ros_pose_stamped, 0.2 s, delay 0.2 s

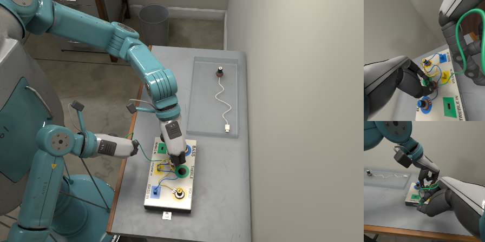R 369 89 108, 8 57 -82, 99 -13 0, 0, tips 15 36 124, 17 54 126, 6 45 63. L 488 91 74, -1 0 -100, -62 79 0, 13, tips 15 -27 125, 15 -66 126, 7 -44 74. Base. Camera 605 -290 839, -13 55 -83, 97 23 0
right_pose: {position: {x: 0.3695, y: 0.0893, z: 0.1079}, orientation: {x: -0.717, y: -0.629, z: -0.228, w: 0.198}}
right_gripper: {position: 0.0000}
right_thumb: {thumb_x: 0.0151, thumb_y: 0.0360, thumb_z: 0.1239}
right_index: {index_x: 0.0165, index_y: 0.0545, index_z: 0.1256}
right_middle: {middle_x: 0.0064, middle_y: 0.0447, middle_z: 0.0631}
left_pose: {position: {x: 0.4885, y: 0.0905, z: 0.0740}, orientation: {x: 0.325, y: -0.946, z: -0.001, w: 0.003}}
left_gripper: {position: 0.0128}
left_thumb: {thumb_x: 0.0154, thumb_y: -0.0272, thumb_z: 0.1246}
left_index: {index_x: 0.0153, index_y: -0.0663, index_z: 0.1259}
left_middle: {middle_x: 0.0066, middle_y: -0.0438, middle_z: 0.0741}
base: {forward: 0.0000, left: 0.0000, turn_left: 0.000}

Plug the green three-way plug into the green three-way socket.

right_pose: {position: {x: 0.3696, y: 0.0892, z: 0.1077}, orientation: {x: -0.717, y: -0.629, z: -0.228, w: 0.198}}
right_thumb: {thumb_x: 0.0167, thumb_y: 0.0496, thumb_z: 0.1188}
right_index: {index_x: 0.0187, index_y: 0.0412, index_z: 0.1200}
right_middle: {middle_x: 0.0064, middle_y: 0.0447, middle_z: 0.0630}
left_pose: {position: {x: 0.4884, y: 0.0907, z: 0.0616}, orientation: {x: 0.326, y: -0.946, z: -0.001, w: 0.002}}
left_gripper: {position: 0.0030}
left_thumb: {thumb_x: 0.0154, thumb_y: -0.0336, thumb_z: 0.1246}
left_index: {index_x: 0.0163, index_y: -0.0587, index_z: 0.1260}
base: {forward: 0.0001, left: 0.0002, turn_left: 0.001}
